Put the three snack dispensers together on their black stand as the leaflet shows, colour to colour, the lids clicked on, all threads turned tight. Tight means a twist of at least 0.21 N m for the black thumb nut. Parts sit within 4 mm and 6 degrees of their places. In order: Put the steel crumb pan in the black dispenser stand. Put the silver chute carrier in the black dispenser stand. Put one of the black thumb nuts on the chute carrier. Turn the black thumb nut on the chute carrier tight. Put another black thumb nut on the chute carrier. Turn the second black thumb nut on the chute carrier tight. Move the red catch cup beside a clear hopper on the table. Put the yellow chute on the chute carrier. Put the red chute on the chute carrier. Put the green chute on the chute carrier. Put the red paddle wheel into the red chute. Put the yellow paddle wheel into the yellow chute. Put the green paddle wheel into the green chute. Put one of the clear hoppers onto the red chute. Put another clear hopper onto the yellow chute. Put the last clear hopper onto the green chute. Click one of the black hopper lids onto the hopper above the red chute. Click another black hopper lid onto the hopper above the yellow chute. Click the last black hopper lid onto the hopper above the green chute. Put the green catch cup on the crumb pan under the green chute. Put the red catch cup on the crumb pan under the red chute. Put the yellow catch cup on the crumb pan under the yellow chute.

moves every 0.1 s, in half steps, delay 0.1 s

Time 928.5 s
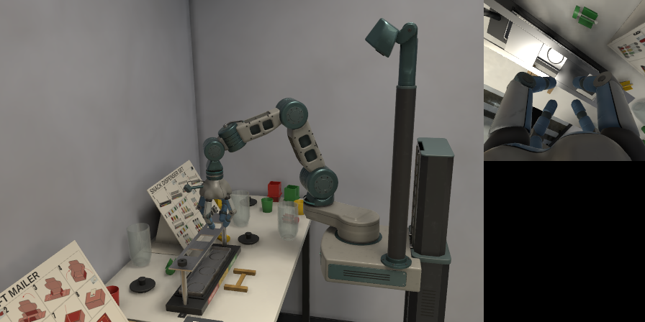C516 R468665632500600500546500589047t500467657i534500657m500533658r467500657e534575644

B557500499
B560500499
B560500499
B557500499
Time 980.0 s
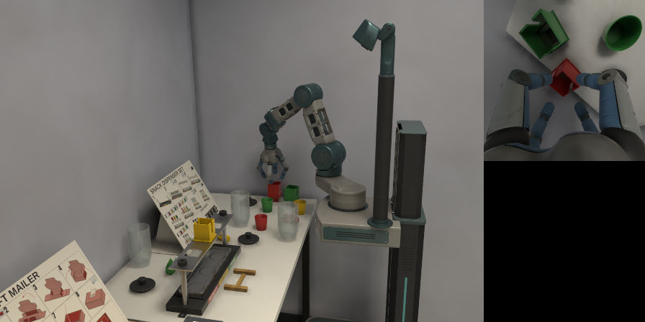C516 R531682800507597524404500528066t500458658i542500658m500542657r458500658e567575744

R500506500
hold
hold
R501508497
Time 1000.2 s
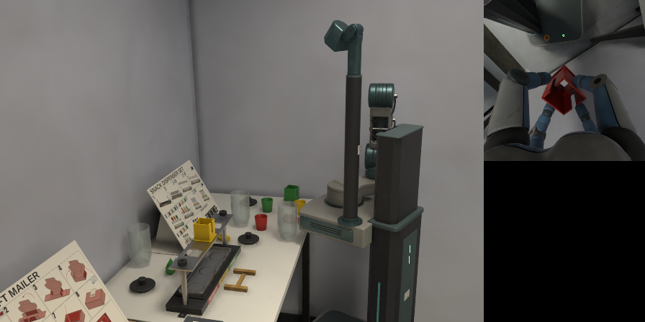C516 R652672759499600500507500600071t500455658i536500662m500545658r465500662e631571700

hold
hold
hold
hold
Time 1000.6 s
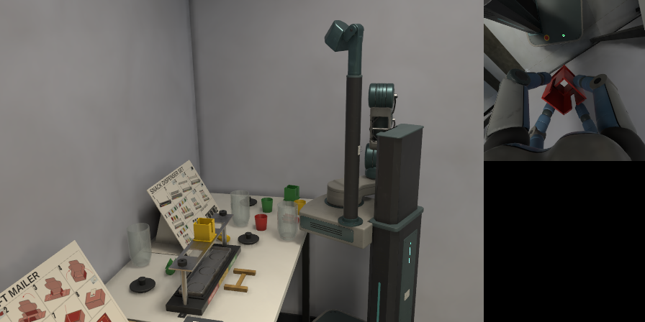C516 R651672759499600500506500600071t500455658i536500662m500545658r465500662e631571700

hold
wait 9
B500500503
B499500507
B499500509
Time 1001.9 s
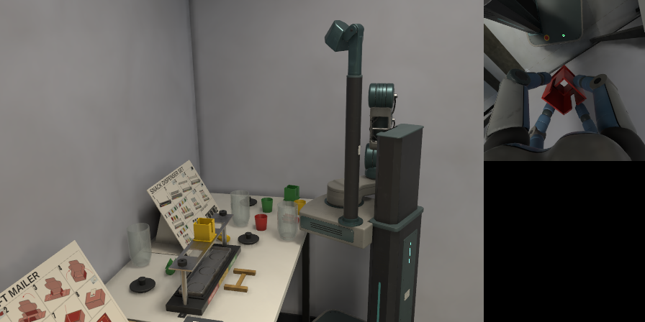C516 R651672759499600500505500600071t500455658i536500662m500545658r465500662e631571700

B500500508
B500500498
B497500491
B493500483
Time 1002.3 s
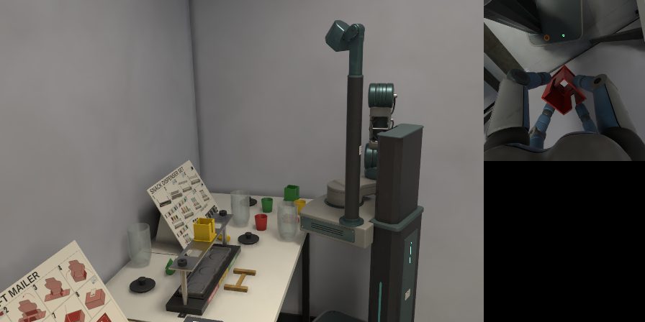C516 R651672759500600500505500600071t500455658i536500662m500545658r465500662e632571700

B489500476
B484501467
B479501458
R503500497 B476501451
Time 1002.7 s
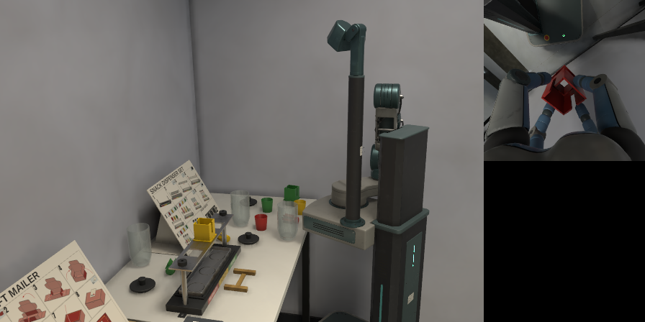C516 R661672752500600500513500599071t500455658i536500662m500545658r465500662e636571695

B472501445
B469502438
R501498498 B466502432
B464502428
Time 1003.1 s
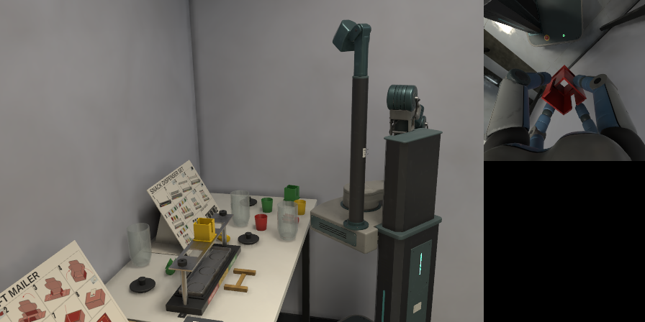C516 R681672732499600500531500595071t500455658i536500662m500545658r465500662e645571682

B462503425
B461503422
B461503423
B461503423
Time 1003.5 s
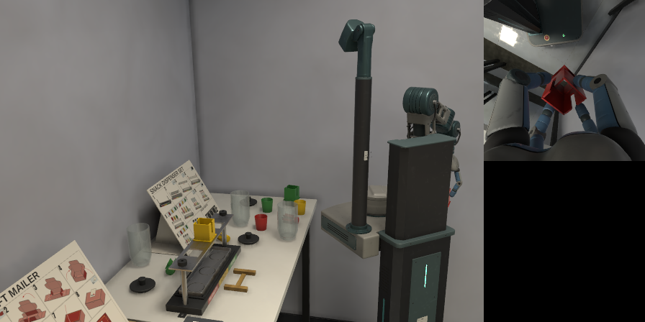C516 R703672697499600500555500584071t500455658i536500662m500545658r465500662e656571656

B461503423
B462503426
B464503430
B467502435
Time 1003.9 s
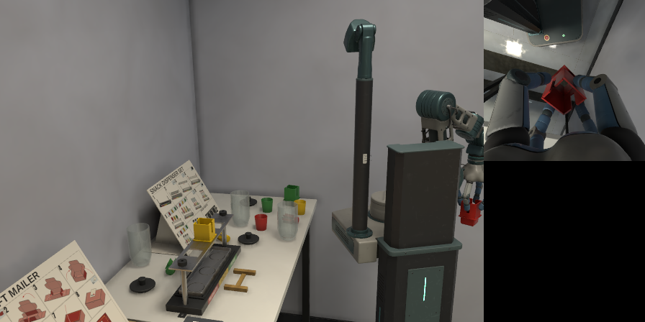C516 R714672666499600501571500570071t500455658i536500662m500545658r465500662e659571638

B469502441
B472502446
B476502453
B481501462
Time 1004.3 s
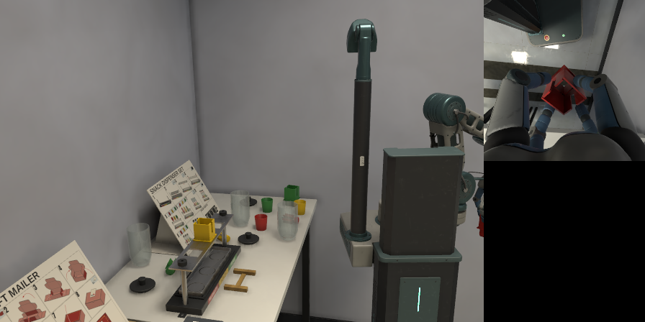C516 R717672637500600501583500556071t500455658i536500662m500545658r465500662e658571619

B485501471
B489501478
R500500502 B494501487
B497501495
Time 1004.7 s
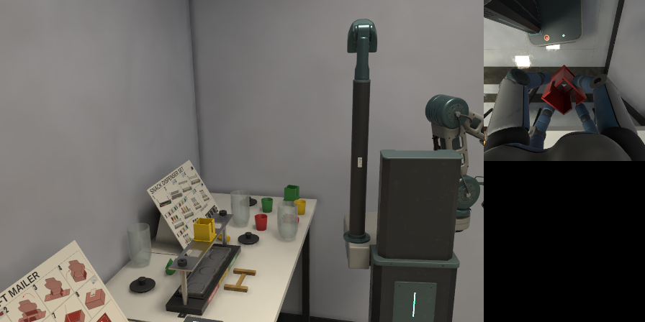C516 R717672624500600501587500549071t500455658i536500662m500545658r465500662e656571610

B493501499
B483501499
B473501501
B464500504
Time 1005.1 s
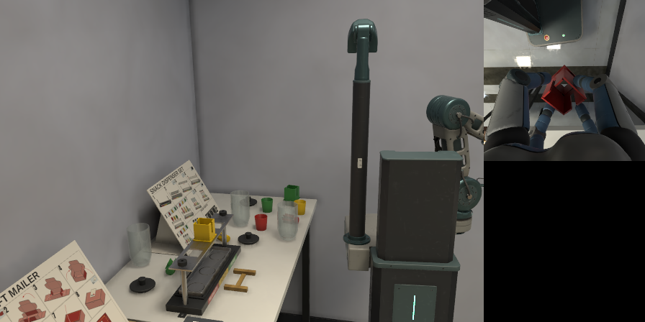C516 R716672619500600500588500548071t500455658i536500662m500545658r465500662e656571606

B455500506
B448500504
B443500503
B438500503
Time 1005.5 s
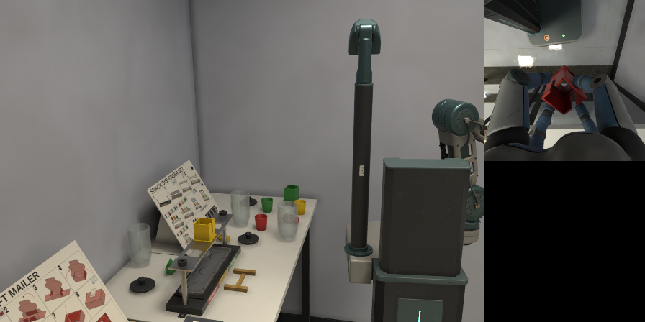C516 R713672598500600500588500548071t500455658i536500662m500545658r465500662e653571587

B435500504
B434499504
B434499503
B436499501
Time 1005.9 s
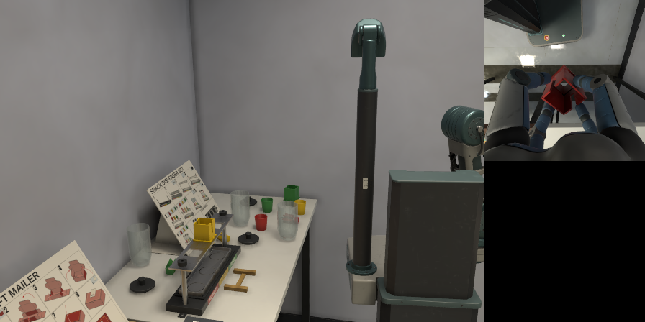C516 R709672570500600501587500549071t500455658i536500662m500545658r465500662e649571558

B439499500
B444499500
B451499500
B459500499
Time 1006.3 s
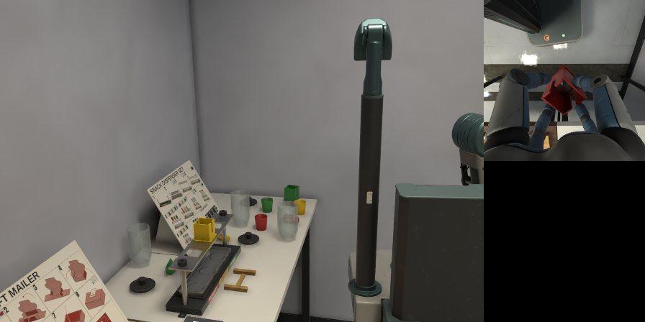C516 R705672541500600501587500549071t500455658i536500662m500545658r465500662e644571526

B468500498
B477500500
B487500501
hold
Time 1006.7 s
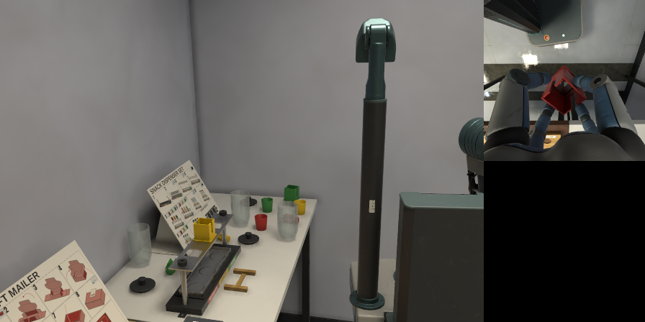C516 R703672530500600501587500549071t500455658i536500662m500545658r465500662e642571516

B503500504
B507500511
B511500519
B515500526
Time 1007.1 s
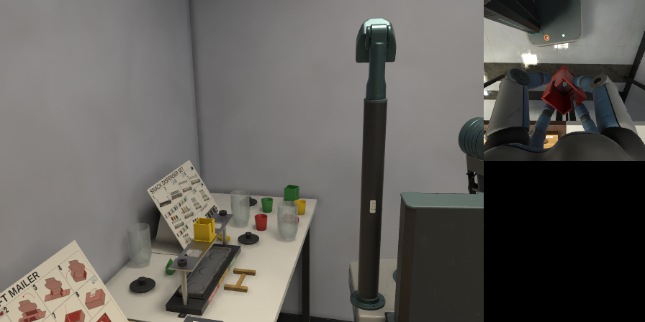C516 R703672535500600501586500551071t500455658i536500662m500545658r465500662e643571517

B518500533
R498500502 B522500540
B526501547
R500498504 B528501553
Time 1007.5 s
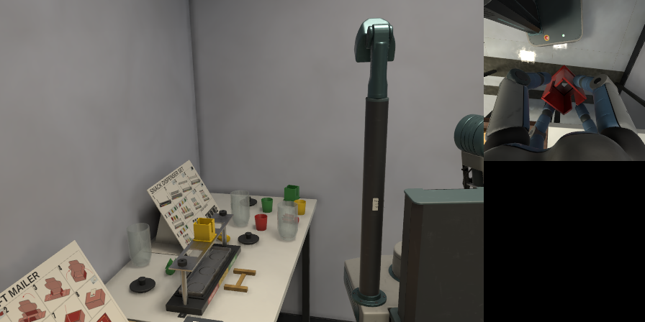C516 R703672552500600501580500560071t500455658i536500662m500545658r465500662e644571528

B531501557
B534501562
B537502568
B539502572
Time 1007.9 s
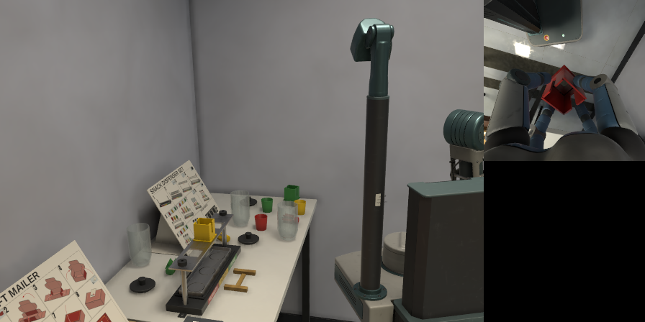C516 R698672582500600501567500574071t500455658i536500662m500545658r465500662e645571546

B540503574
R498500500 B541503578
B543503579
B544503580
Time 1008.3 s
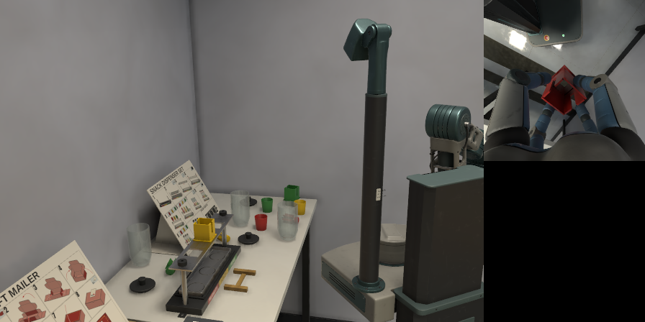C516 R681672621499600500545500589071t500455658i536500662m500545658r465500662e639571575

B545503582
B545504582
B544504582
B543504579
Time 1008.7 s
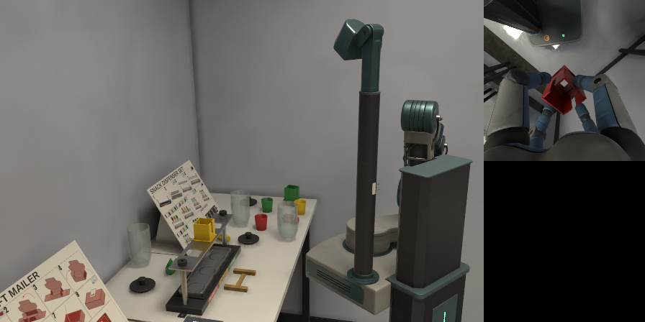C516 R659672651499600500524500597071t500455658i536500662m500545658r465500662e630571593

B543503576
B542503574
B540503573
B538503570
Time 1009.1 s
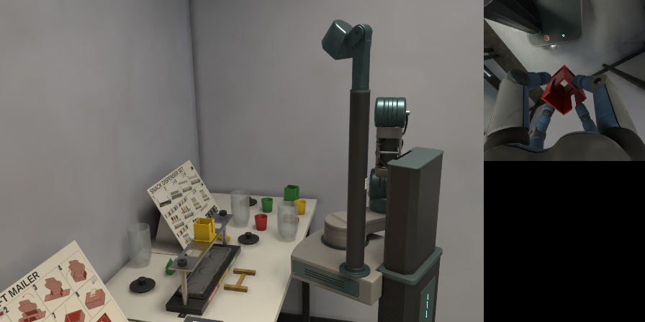C516 R629672676499600500500500600071t500455658i536500662m500545658r465500662e614571613

B536503565
B533503560
B530502554
B527502547
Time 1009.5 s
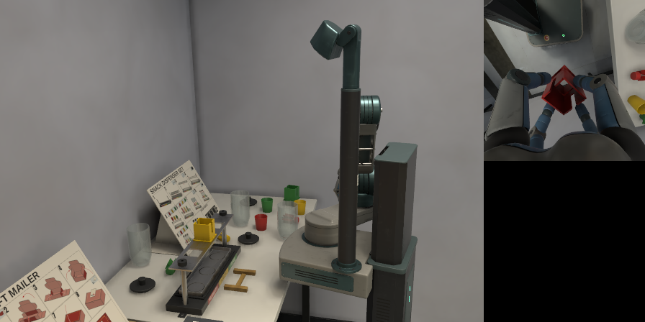C516 R599672690500600500480500598071t500455658i536500662m500545658r465500662e597571626

B524502543
B521502537
B517501530
R502500499 B514501523
